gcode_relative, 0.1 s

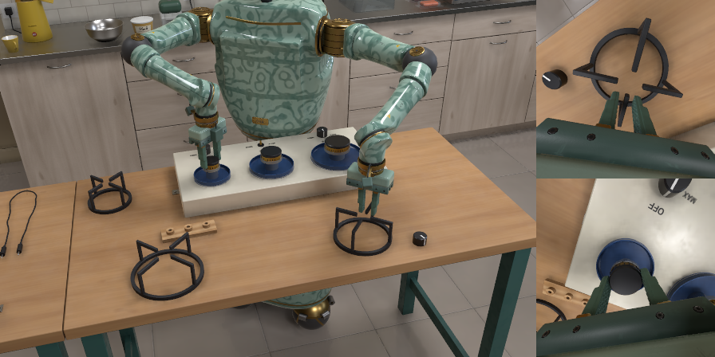R 457 -25 119, 0 0 -100, -97 24 0, 48. L 484 456 77, 0 -1 -100, -9 -100 1, 22. Base. Camera 1698 717 947, -77 -35 -53, -39 92 -4

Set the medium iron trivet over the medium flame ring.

T1 G91 G1 X0.0 Y0.0 Z0.0 A0.0 B0.0 C0.0 S37.9
T2 G91 G1 X0.5 Y0.1 Z0.2 A0.0 B0.0 C0.0 S0.4
